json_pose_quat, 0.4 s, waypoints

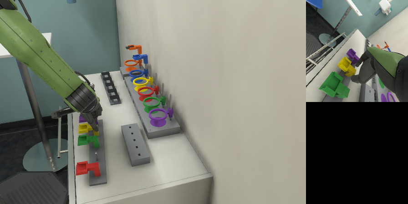R 258 -492 61, 22 -4 -97, 51 86 8, 20, tips 15 23 124, 15 71 126, 6 44 75, -10 41 66. Base. Camera -103 -1127 602, 60 59 -54, 70 -72 0
{"arm": {"position": [0.258, -0.492, 0.061], "rotation": [0.113, 0.265, 0.957, 0.008], "gripper": 0.020, "thumb": [0.015, 0.023, 0.124], "index": [0.015, 0.071, 0.126], "middle": [0.006, 0.044, 0.075], "ring": [-0.010, 0.041, 0.066]}, "base": [0.000, 0.000, 0.000]}

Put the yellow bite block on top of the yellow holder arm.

{"arm": {"position": [0.257, -0.493, 0.043], "rotation": [0.144, 0.289, 0.945, -0.043], "gripper": 0.011, "thumb": [0.015, 0.029, 0.124], "index": [0.015, 0.064, 0.126], "middle": [0.006, 0.044, 0.074], "ring": [-0.010, 0.039, 0.066]}}
